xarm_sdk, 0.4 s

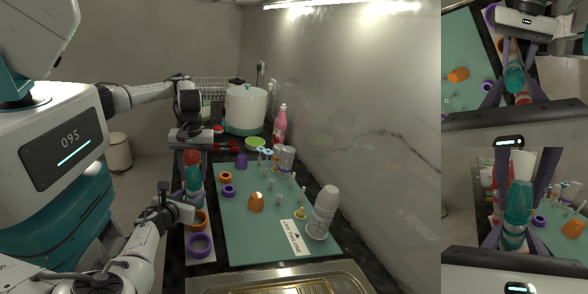R 350 208 57, 20 91 -36, 98 -22 0, 55. L 350 206 129, 0 0 -100, -99 -12 0, 55. Base. Camera 498 -359 589, -9 86 -51, 99 12 3
right.set_servo_cartesian([350.5, 208.0, 56.6, 179.9, -68.6, 77.6])
right.set_gripper_position(362)
left.set_servo_cartesian([349.8, 206.3, 129.1, -179.8, 0.0, -83.2])
left.set_gripper_position(364)
base.move(0.0, 0.0, 0.0)

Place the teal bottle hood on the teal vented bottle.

right.set_servo_cartesian([350.4, 208.1, 55.7, 179.9, -68.4, 77.5])
right.set_gripper_position(297)
left.set_servo_cartesian([349.6, 206.3, 127.8, -179.8, 0.0, -80.4])
left.set_gripper_position(454)
base.move(-0.2, 0.0, 0.0)
